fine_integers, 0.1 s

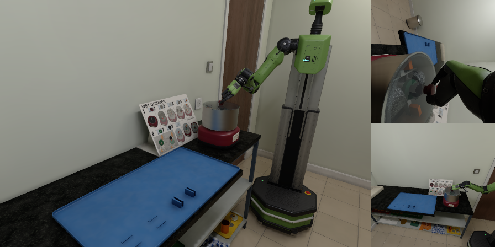R 570 -418 267, 15 -67 -72, 98 20 2, 17, tips 15 25 124, 15 67 125, 7 45 63, -10 43 56. Base. Camera 1826 -1 569, -84 -44 -33, -47 88 3
57023,-41802,26722,15730,19099,-6068,1667,1464,2457,12420,1500,6717,12524,665,4532,6303,-1001,4350,5594,0,0,0

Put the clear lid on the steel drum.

57119,-41791,27106,15737,19089,-6072,1882,1464,2257,12420,1600,6917,12524,665,4540,6305,-1000,4357,5596,-9,0,-6
